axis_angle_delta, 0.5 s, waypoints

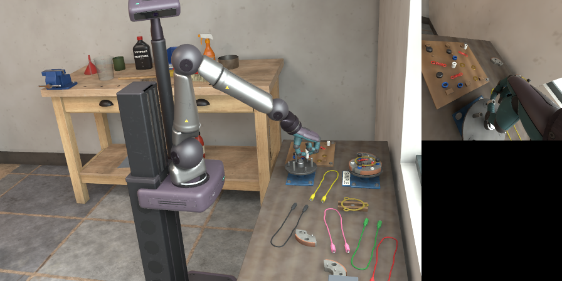R 466 148 66, 0 0 -100, 85 52 0, 1, tips 18 34 106, 19 57 108, 7 44 66, -10 42 59, -21 40 53. Base. Camera 662 -1427 829, -31 87 -39, 95 29 -10

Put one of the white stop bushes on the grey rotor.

position: 0.1 0.0 -1.4; rotation: -0.95 0.30 0.02 0.2; gripper: 0.0; thumb: 0.0 0.4 -0.1; index: 0.0 -0.3 -0.1; middle: 0.0 0.0 0.0; ring: 0.0 0.0 0.0; little: 0.0 0.0 -0.1
base: 0.0 0.0 0.0
